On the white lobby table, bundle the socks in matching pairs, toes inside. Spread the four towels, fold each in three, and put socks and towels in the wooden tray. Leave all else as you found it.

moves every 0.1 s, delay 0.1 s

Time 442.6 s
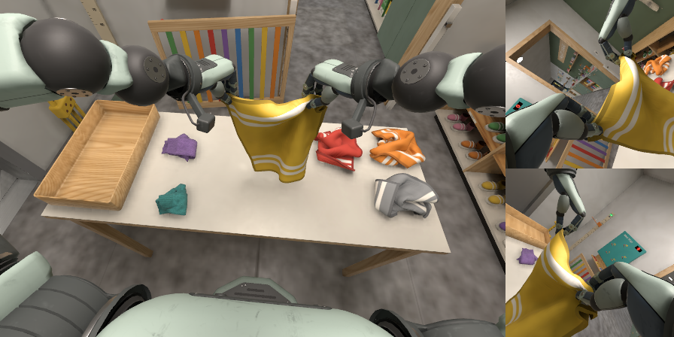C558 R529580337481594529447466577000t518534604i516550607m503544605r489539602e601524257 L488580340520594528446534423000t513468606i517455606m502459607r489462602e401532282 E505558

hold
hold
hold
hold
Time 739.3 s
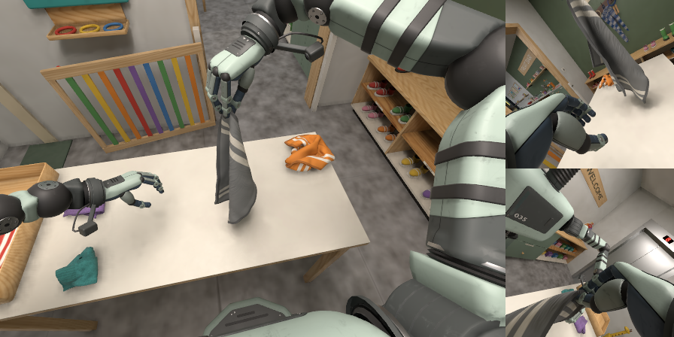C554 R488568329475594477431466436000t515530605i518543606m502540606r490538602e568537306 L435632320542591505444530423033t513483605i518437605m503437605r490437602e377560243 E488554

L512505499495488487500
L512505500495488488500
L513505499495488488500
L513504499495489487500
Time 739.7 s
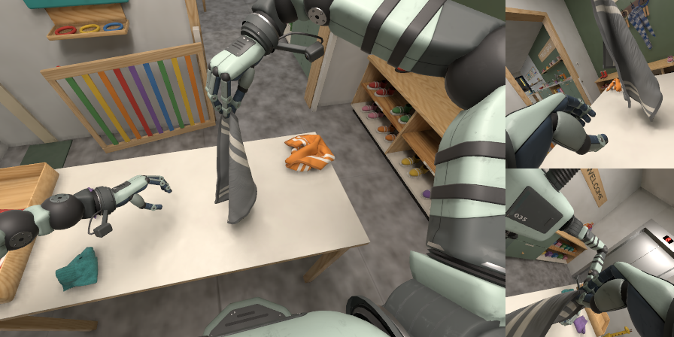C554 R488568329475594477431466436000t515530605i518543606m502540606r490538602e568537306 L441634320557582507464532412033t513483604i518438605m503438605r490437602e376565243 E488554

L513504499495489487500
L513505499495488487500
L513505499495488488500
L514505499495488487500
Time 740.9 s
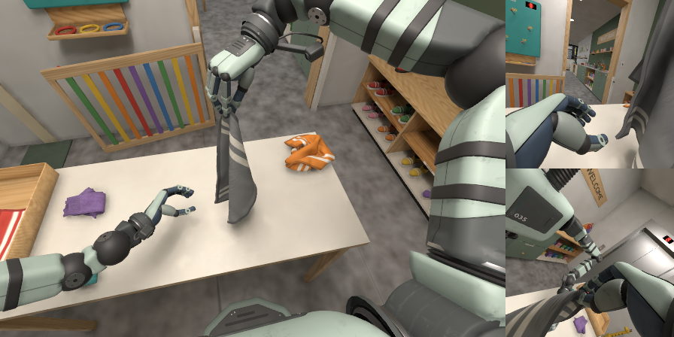C554 R488568329475594477431466436000t515530605i518543606m502540606r490538602e568537306 L457640321584545529527512404033t513483604i518438605m503438605r490437602e378583252 E488554

L514505500495489488500
L516506502497493493500
L518506505499498498500
L518506507
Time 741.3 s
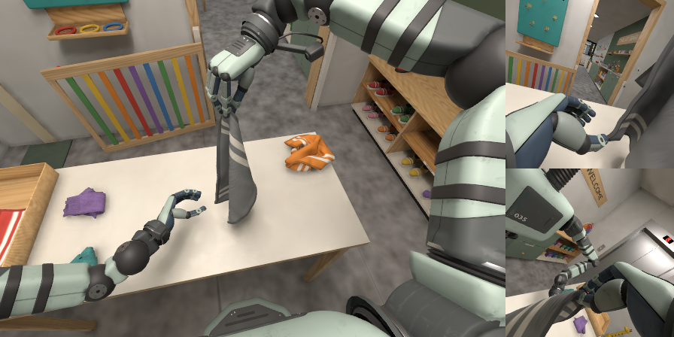C554 R488568329475594477431466436000t515530605i518543606m502540606r490538602e568537306 L463642322585534539542500409033t513483604i518438605m503438605r490437602e383591258 E488554

L517506507
L511504504500500500500
hold
hold
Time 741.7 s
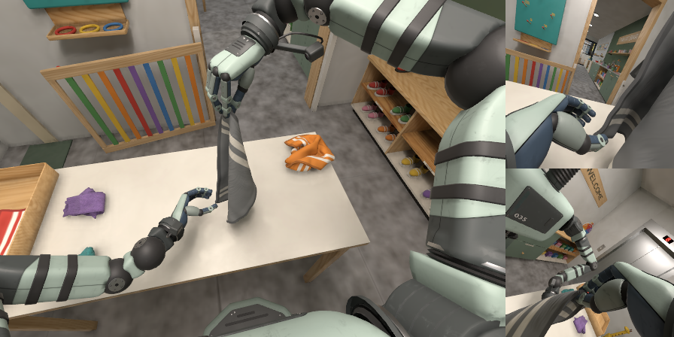C554 R488568329475594477431466436000t515530605i518543606m502540606r490538602e568537306 L470645324585534539542500409033t513483604i518438605m503438605r490437602e387595264 E488554

hold
hold
L505501501t500497500i500504500m500503500r500503500
L509502504t500496500i500502500m500501500r500504500e506506505
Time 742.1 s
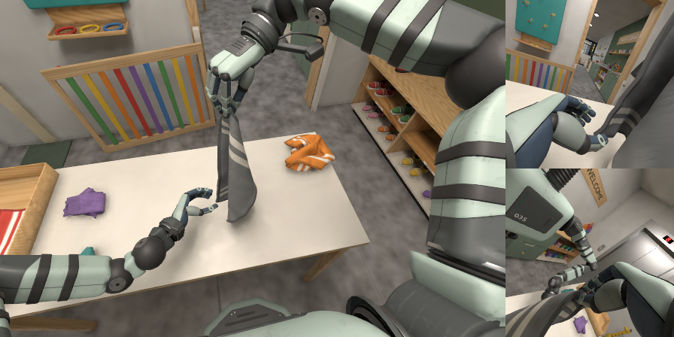C554 R488568329475594477431466436000t515530605i518543606m502540606r490538602e568537306 L470645325585534539542500409033t513483604i518438605m503438605r490437602e388595264 E488554

L511503505t501488498i500507499m500503500
L511504504t500499500i500501500
L511504504t500495499i500504499m500502500
L510503504t499504501i500498501
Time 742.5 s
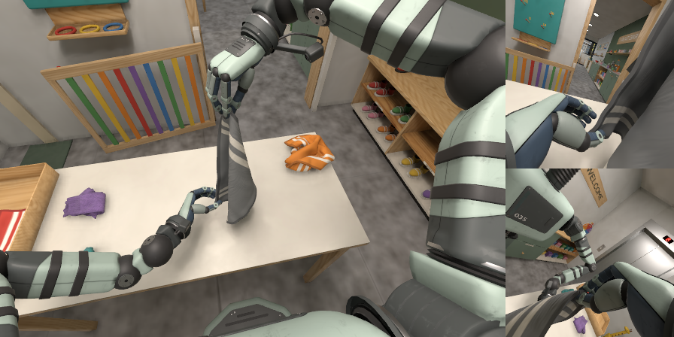C554 R488568329475594477431466436000t515530605i518543606m502540606r490538602e568537306 L474646326585534539542500409022t513476604i518443605m503440605r490441602e390597266 E488554

L507501502i500499500
hold
Lt500502500
hold
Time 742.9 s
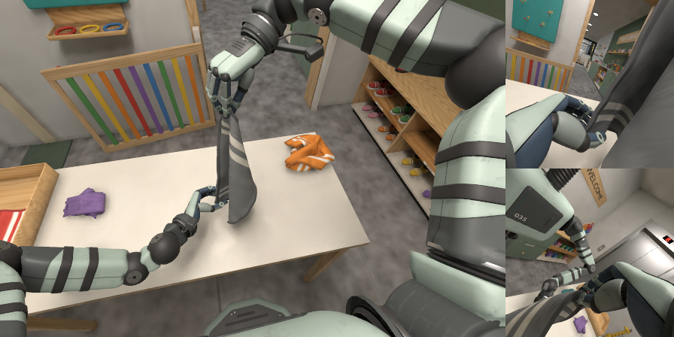C554 R488568329475594477431466436000t515530605i518543606m502540606r490538602e568537306 L477647328585534539542500409026t513480604i518442605m503441605r490441602e393599269 E488554

hold
hold
hold
hold
hold
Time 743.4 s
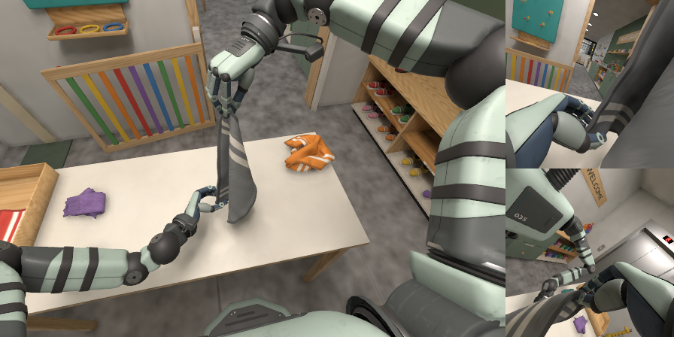C554 R488568329475594477431466436000t515530605i518543606m502540606r490538602e568537306 L476647328585534539542500409026t513480604i518442605m503441605r490441602e392599268 E488554

Lt500497500i500502500m500502500r500502500
Lt500495500i500504500m500504500r500504500
Lm500504500r500504500
Lt500496500i500504500m500504500r500504500
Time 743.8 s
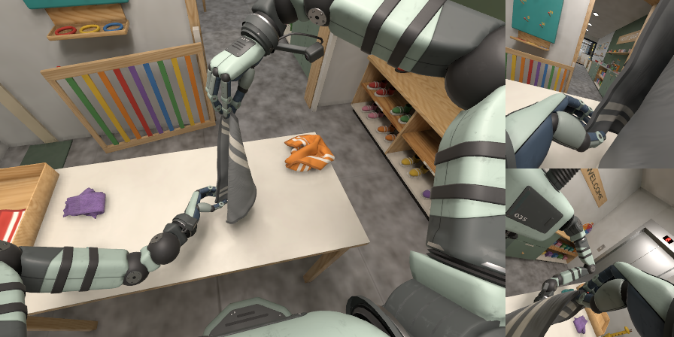C554 R488568329475594477431466436000t515530605i518543606m502540606r490538602e568537306 L476647328585534539542500409019t513476604i518445605m503444605r490444602e392599269 E488554

Lt500496500i500504500m500504500r500504500
Lt500496500i500504500m500504500r500504500
Lt500496500i500504500m500504500r500504500
Lt500496500i500504500m500505500r500504500
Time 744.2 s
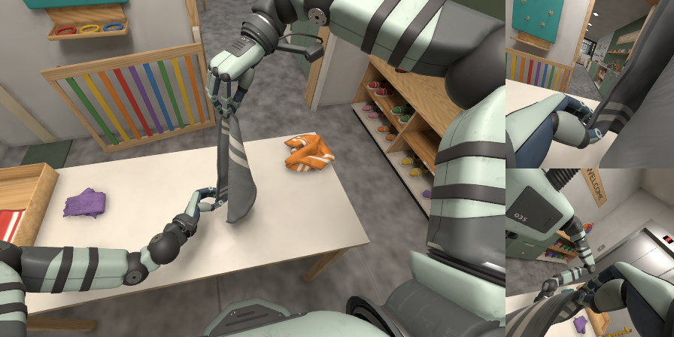C554 R488568329475594477431466436000t515530605i518543606m502540606r490538602e568537306 L476647328585534539542500409010t513472604i518449605m503449605r490449602e392599269 E488554

Lt500496500i500504500m500505500r500504500
Lt500496500i500504500m500505500r500505500
Lt500496500i500505500m500505500r500505500
Lt500495500i500505500m500505500r500505500
